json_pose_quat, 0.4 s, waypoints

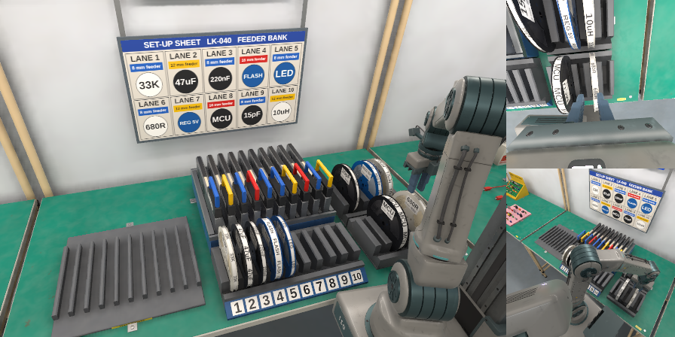R -148 -340 191, 0 0 -100, -99 -10 0, 24. Base. Camera 507 362 827, -17 -80 -58, -98 19 3
{"arm": {"position": [-0.148, -0.340, 0.191], "rotation": [0.001, 0.742, -0.670, 0.001], "gripper": 0.024}, "base": [0.000, 0.000, 0.000]}

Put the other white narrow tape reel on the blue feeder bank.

{"arm": {"position": [-0.159, -0.338, 0.190], "rotation": [0.001, 0.741, -0.671, 0.003]}, "base": [0.001, 0.000, 0.001]}
